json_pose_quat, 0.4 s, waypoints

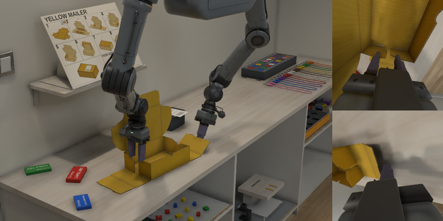R 258 -268 31, 0 41 -91, 1 -91 -41, 0. L 253 115 81, 4 0 -100, -100 -2 -4, 42. Base. Camera -1129 1363 969, 65 -67 -35, -72 -70 -1
{"right": {"position": [0.258, -0.268, 0.031], "rotation": [0.212, -0.977, -0.007, 0.000], "gripper": 0.000}, "left": {"position": [0.253, 0.115, 0.081], "rotation": [0.015, -0.713, 0.701, -0.016], "gripper": 0.042}, "base": [0.000, 0.000, 0.000]}

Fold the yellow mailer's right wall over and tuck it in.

{"right": {"position": [0.256, -0.224, 0.075], "rotation": [0.242, -0.970, -0.007, 0.002], "gripper": 0.040}, "left": {"position": [0.252, 0.116, 0.076], "rotation": [0.015, -0.711, 0.703, -0.011], "gripper": 0.043}, "base": [-0.001, 0.000, 0.000]}
